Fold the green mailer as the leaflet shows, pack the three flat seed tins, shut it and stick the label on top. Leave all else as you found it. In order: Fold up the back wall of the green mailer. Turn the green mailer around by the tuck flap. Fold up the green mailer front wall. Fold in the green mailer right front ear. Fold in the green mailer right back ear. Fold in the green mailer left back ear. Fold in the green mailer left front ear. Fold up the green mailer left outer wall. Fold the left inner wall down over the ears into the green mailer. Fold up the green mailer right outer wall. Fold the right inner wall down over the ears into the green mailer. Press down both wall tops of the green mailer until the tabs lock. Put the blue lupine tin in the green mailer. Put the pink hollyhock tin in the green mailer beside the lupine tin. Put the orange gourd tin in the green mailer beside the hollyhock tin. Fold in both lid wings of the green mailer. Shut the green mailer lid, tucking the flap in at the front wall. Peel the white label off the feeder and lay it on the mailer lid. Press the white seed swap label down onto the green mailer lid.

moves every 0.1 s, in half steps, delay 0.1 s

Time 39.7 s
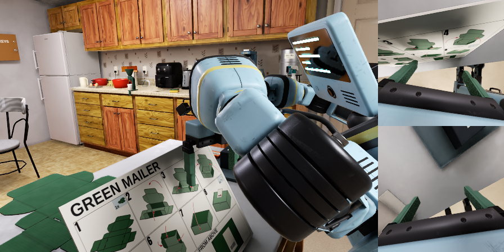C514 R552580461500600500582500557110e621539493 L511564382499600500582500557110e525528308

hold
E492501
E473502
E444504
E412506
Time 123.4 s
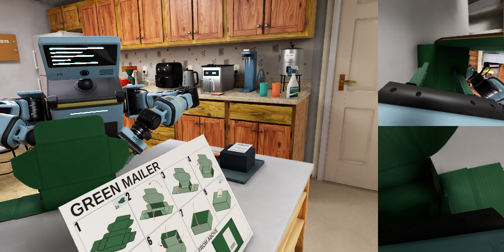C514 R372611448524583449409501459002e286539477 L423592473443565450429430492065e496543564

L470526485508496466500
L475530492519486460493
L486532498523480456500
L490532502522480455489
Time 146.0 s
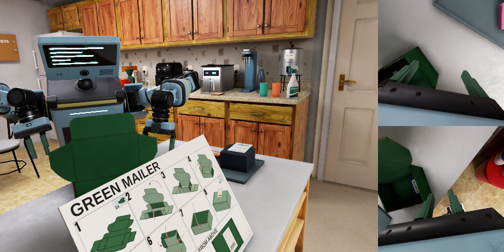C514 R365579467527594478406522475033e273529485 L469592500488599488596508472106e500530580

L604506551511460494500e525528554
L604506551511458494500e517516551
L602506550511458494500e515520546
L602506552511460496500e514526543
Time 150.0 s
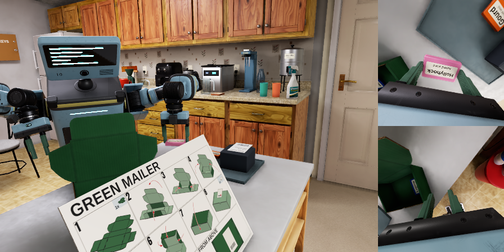C514 R365579467527594478406522475033e273529485 L477585508501600500596499473083e500530581

L394502448500552500500e465488424
L396504447499550502500e459488424
L399508446500546500500
L401508442498546499500
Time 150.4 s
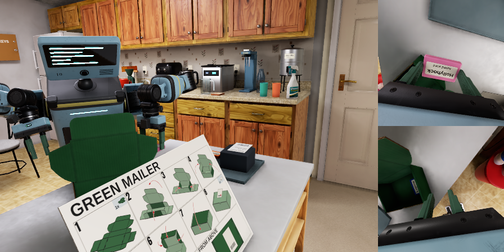C514 R365579467527594478406522475033e273529485 L454586496500600500579500439083e491527563

L401508442498546499500
L401508442500546500500
L401512442500544500500
L407528447497542501500e431514433
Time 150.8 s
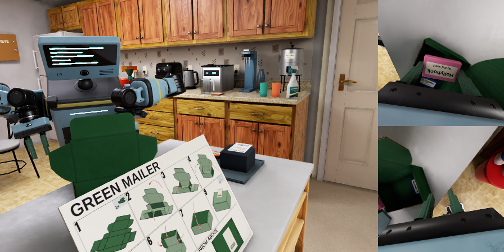C514 R365579467527594478406522475033e273529485 L433588483500600500554500416083e477530546

L420552457497536501500
L452580475498522499500
L482598492500508500500
L498584499500502500500
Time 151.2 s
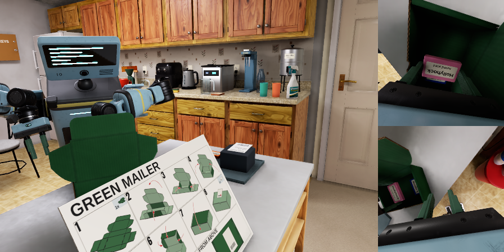C514 R364579467527594478406522475033e273529485 L421601477500600500538500407083e468535538

L502556501
L500536500
L500526500
L502514501
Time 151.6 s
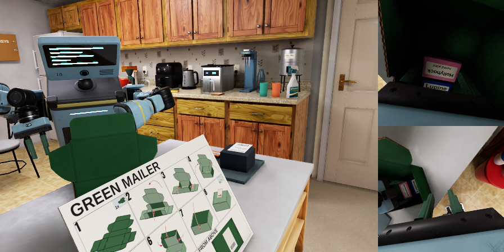C514 R365579467527594478406522475033e273529485 L421614477500600500537500407083e468543536

L502504501
hold
hold
L500500500500500500510
hold
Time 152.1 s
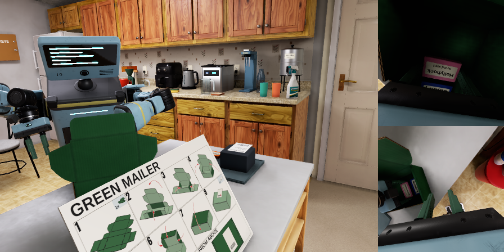C514 R365579467527594478406522475033e273529485 L421614477500600500537500407083e468543536

hold
hold
L500476500
L501430498
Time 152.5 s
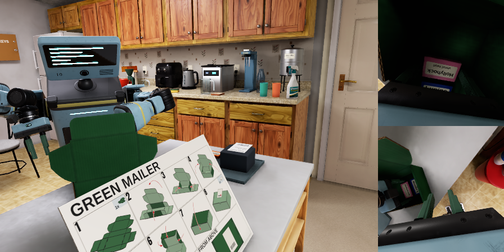C514 R365579467527594478406522475033e273529485 L421614478500600500537500407093e468542536

L508400501500498500500e506444518
L519396510500496500500
L541418526500494500500
L569452542500488500500
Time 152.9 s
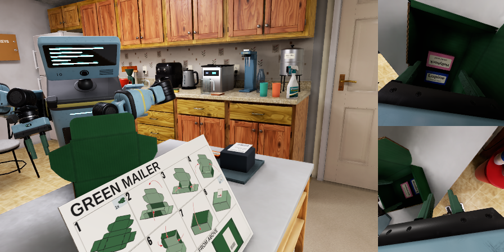C514 R365579467527594478406522475033e273529485 L424594479500600499539499408093e472531542

L587482555502484501500
L594498560502484501500
L594504560500484500500e567498577
L592506559500484500500
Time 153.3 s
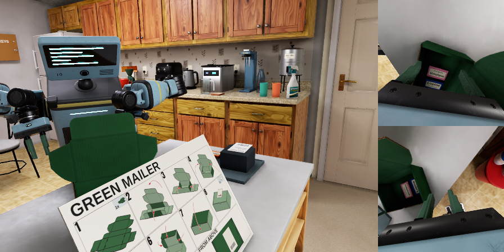C514 R365579467527594478406522475033e273529485 L443590491500600499549500413093e487530557

L592506559500486500500
L594508560502484501500
L594506560502484501513
L591504561501484498500e536508583
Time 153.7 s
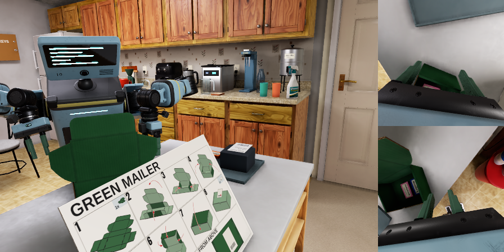C514 R365579467527594478406522475033e273529485 L463591504499600499559500420093e499534575

L591504561501484498500
L594504560500484500500
L594508560502484501500
L594506560501484498500
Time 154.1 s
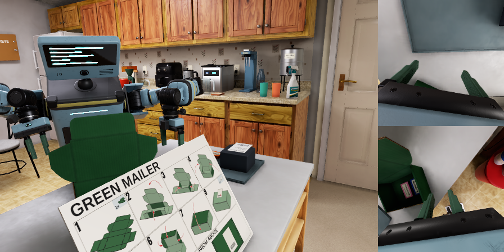C514 R365579467527594478406522475033e273529485 L483592517499600499569500427106e505538593

L593506562501484498500
L591504561500484500500e507520570
L592506559500484500500e503518564
L594506560501484498500e501518555
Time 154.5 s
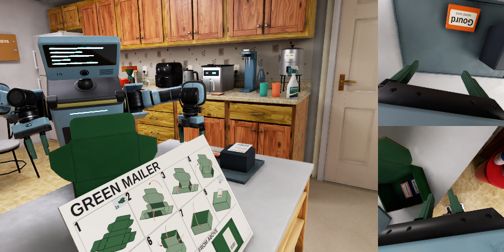C514 R365579467527594478406522475033e273529485 L503593530500600499577500436106e507543609

L593506562501484498500e498518549
L591504561501484498500
L571504548500488500500
L534502521
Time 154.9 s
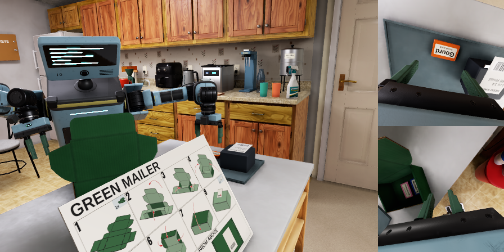C514 R365579467527594478406522475033e273529485 L523595543500600499584500446106e507547619

hold
hold
hold
hold
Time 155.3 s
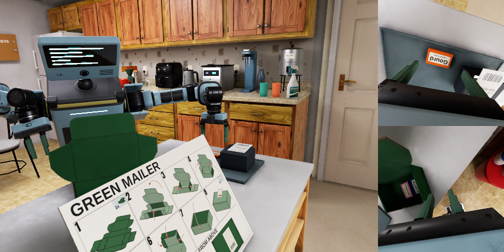C514 R365579467527594478406522475033e273529485 L525595544500600499585500447106e507547619

L497526501503502499500
L495552502503506499500
L497564503
L499560502500504500500
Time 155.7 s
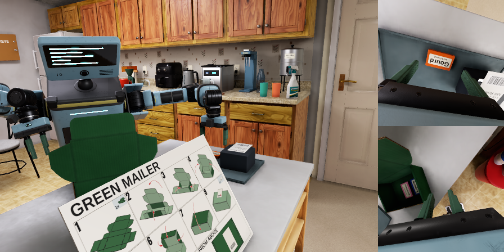C514 R365579467527594478406522475033e273529485 L524602545500600501583500444106e507549619

L499552502
L500540500
L500522500
L500506500
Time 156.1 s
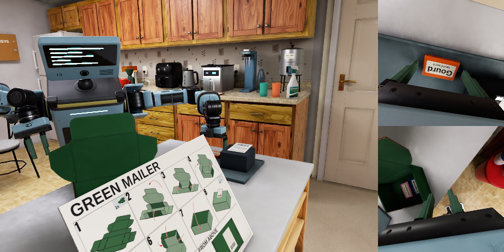C514 R365579467527594478406522475033e273529485 L524612545500600501582500443106e507550619

hold
L500500500500500500471
L500500500
hold
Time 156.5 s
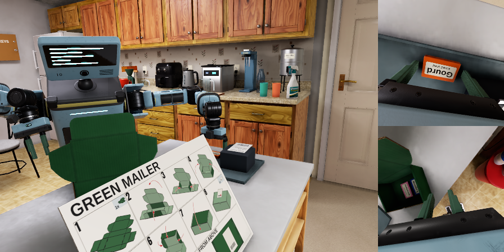C514 R365579467527594478406522475033e273529485 L524612545500600500582500443094e507550619

hold
hold
hold
L500492500500500500492
L500456500
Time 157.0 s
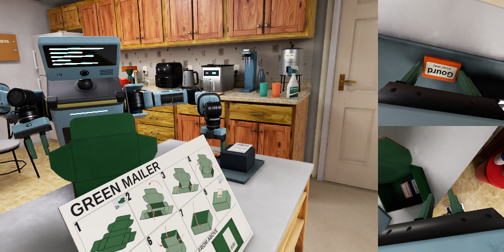C514 R365579467527594478406522475033e273529485 L524612545500600501582500443083e507550619

L500424500
L498440499
hold
L500498500
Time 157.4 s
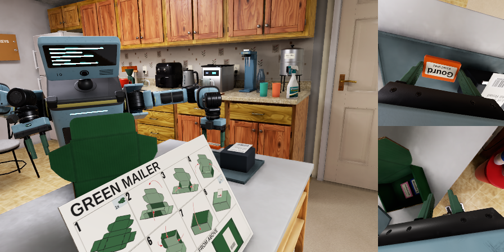C514 R365579467527594478406522475033e273529485 L524601545500600500582500443083e507549619

hold
hold
hold
L496454498e498482495
L489412491500502500500
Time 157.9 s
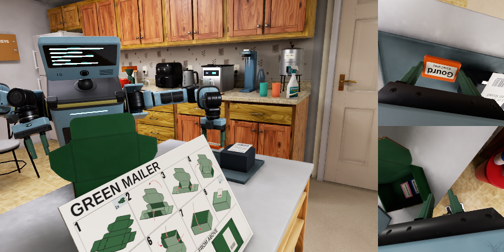C514 R365579467527594478406522475033e273529485 L524600545500600501582500443083e507548619

L458418471500508500500
L427454451502512501500
L413482439500516500500
L408498435500518500500
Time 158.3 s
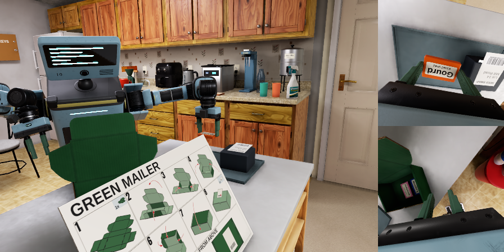C514 R365579467527594478406522475033e273529485 L513586538501600501578500438083e507542611

L406504434500518500500e496472438
L406504434499516502500
L408504435499516502500
L408504437499518502500
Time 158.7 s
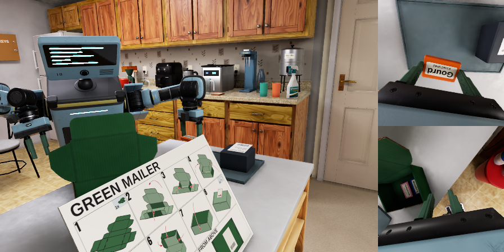C514 R365579467527594478406522475033e273529485 L493586523501600501570500428083e505537596

L406504436500518500500e479474421
L406504436500518500500
L408504435498518499500
L408504435499518502500
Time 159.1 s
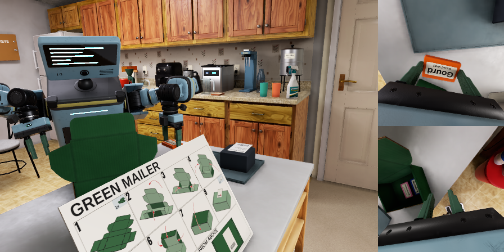C514 R365579467527594478406522475033e273529485 L473587509501600501559500419083e500532578

L408504437499516502500e457486417
L408504437500516500500e450486418
L408504437498518499500e444490417
L408508437497518501500
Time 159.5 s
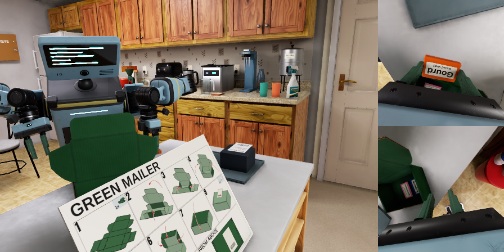C514 R365579467527594478406522475033e273529485 L453588495501600501549500413083e489530559

L416526442499516502500
L427550451500514500500
L455578472
L482596490
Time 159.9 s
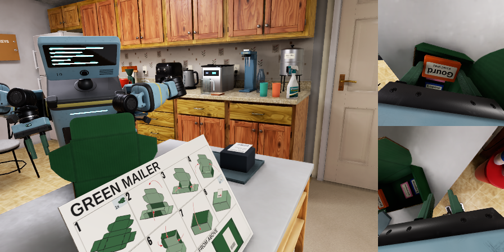C514 R365579467527594478406522475033e273529485 L436596484501600501538501408083e479535546

L497588501
L500566500500502500500e501528494
L494538498e495510491
L489518495e491504492
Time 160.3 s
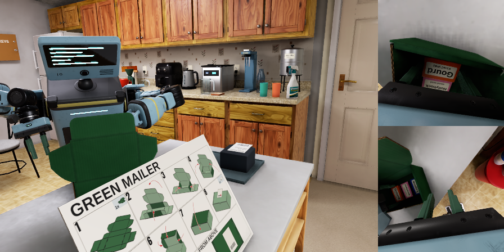C514 R365579467527594478406522475033e273529485 L435613483501600501537501407083e478542544

L491506496
L496504500500500500500
hold
L502504501
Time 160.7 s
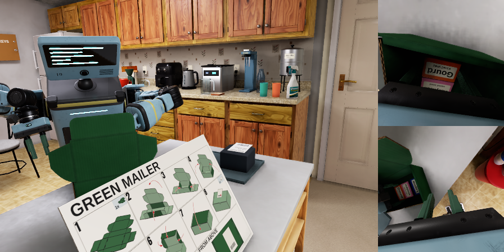C514 R365579467527594478406522475033e273529485 L433614483501600500537500407083e477542543

R504498495499496502500 L502504501500500500510
R529490473497476507500
R555482452494454513540 L502496501
R567478440493444517540 L503458499
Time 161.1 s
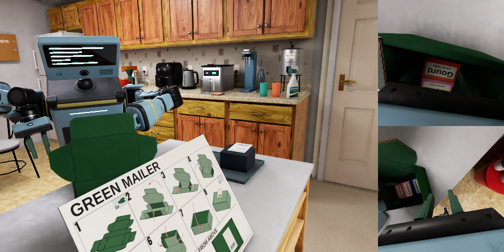C514 R371577462526595481411516458042e280528483 L433614483501600501537500407083e477542543

R567476440492444518540 L503412497
R566474441490444518528e594486484 L503388497498506499500
R562478446491446516500e592488489 L509392499499516497500
R539486465493466510500 L520420498498536495500
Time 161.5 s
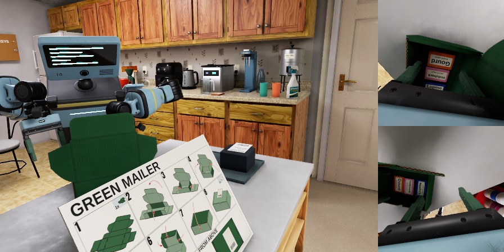C514 R385572449521597486434503425084e300526479 L434593482502600500532499405093e477532545

L529450497494554493500
L533472499493562491500
L533478499495564491500
R500500500500500500500 L534482497495564491500e516494518
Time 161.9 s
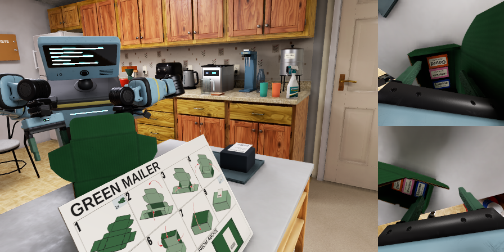C514 R386571448520597485438501421084e303526478 L441585482505600494489495401093e480530549

R501500498 L532482496493562491500e516490520
L532482496493562491500
L533482499495562491505
L533480499495564491500
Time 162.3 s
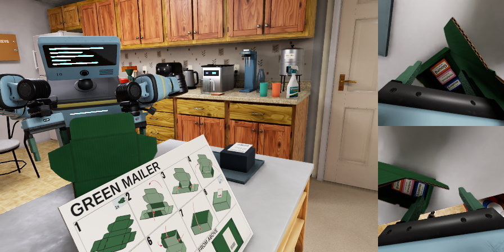C514 R387571447520597485438501421084e303526478 L448581481506599487444493417093e485529554

L531482498493564491500
L529482497493562491500
L531482498493562491500
L531482498495564491500
